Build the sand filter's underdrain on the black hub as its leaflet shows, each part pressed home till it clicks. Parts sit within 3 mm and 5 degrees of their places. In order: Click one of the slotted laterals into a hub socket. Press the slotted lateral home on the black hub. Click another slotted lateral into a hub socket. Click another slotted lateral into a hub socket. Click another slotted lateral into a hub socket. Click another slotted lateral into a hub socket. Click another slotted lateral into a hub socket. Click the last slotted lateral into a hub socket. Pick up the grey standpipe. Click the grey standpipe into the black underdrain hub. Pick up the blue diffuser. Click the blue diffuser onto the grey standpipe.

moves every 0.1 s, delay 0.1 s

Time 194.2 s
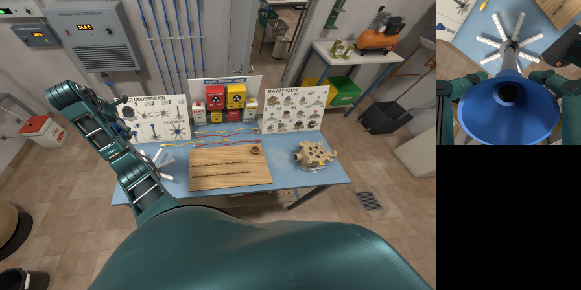C555 R404619346498600500531501405074t500454652i539523652m460523652e445607295 E474555

R500492499t500485500i514508500m486508500
R501489499t500490500
R501486499i505503500m495503500
R500482500
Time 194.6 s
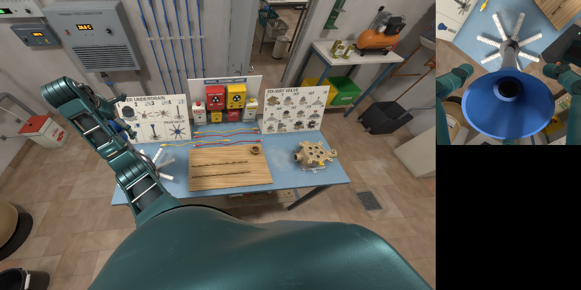C555 R404616346498600500531501405113t500434652i556532652m444533652e444605296 E474555

R500479500
R500477500
R501476501
R502478505502500502500
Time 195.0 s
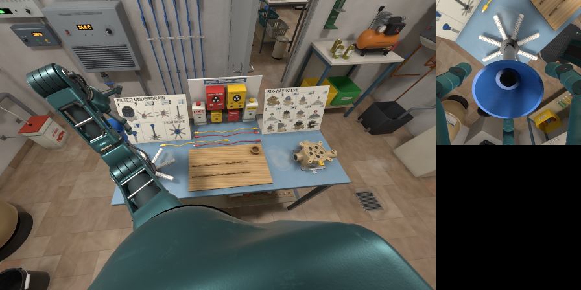C555 R404606346498600500531501405117t500433652i558534652m442534652e442598299 E474555

R505481510504500504500
R509485517507500508500
R512489523510501510500
R516492525513501512500
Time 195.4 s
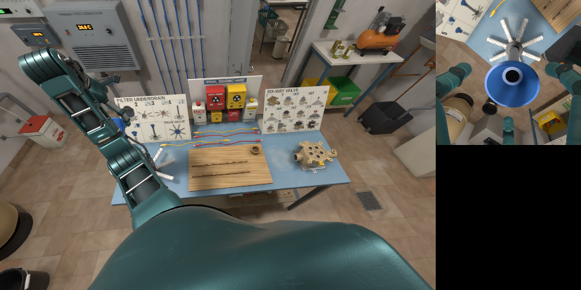C555 R407599351490599508531511405117t500433652i558534652m442534652e445598302 E474555

R519491525514501513500
R524490524514501512500
R529490523513500512500
R535491522512501513500
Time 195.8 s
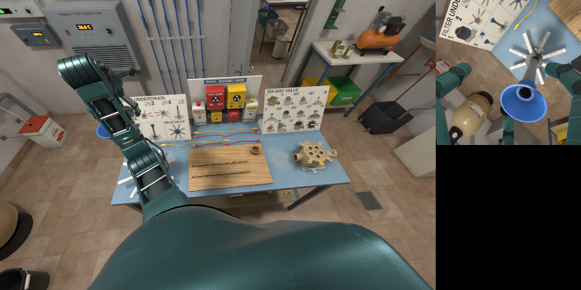C555 R413595361475594525526531409117t500433652i558534652m442534652e452604304 E474555

R539492521511501513500
R538493520511500510500
R534493518511499507500
R525494512509499505500
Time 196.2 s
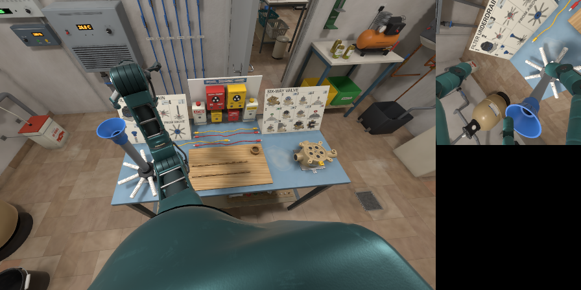C555 R430591371459581542518552417117t500433652i558534652m442534652e470614306 E474555

R517494507506499503500
R508497503
R502499501501500501500
hold
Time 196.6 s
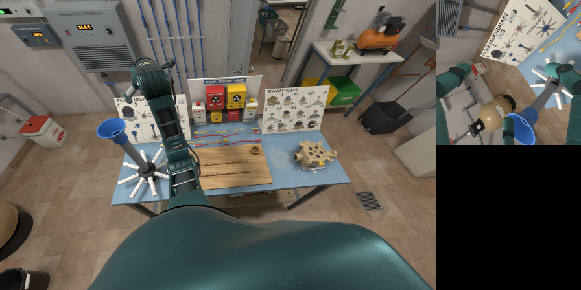C555 R436589374455576547517559421117t500433652i558534652m442534652e474615307 E474555

hold
hold
hold
hold
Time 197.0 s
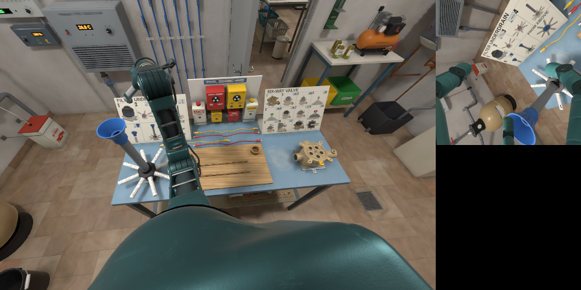C555 R436589374455576547517559421117t500433652i558534652m442534652e474616307 E474555

hold
hold
hold
hold
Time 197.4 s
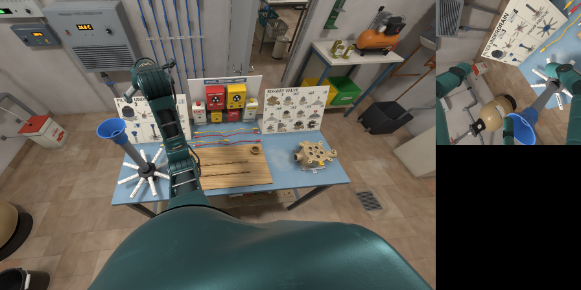C555 R436589374455576547517559421117t500433652i558534652m442534652e474616307 E474555

hold
hold
hold
hold
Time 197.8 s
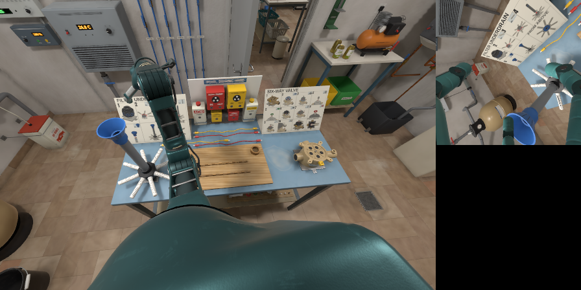C555 R436589374455576547517559421117t500433652i558534652m442534652e474616307 E474555

done
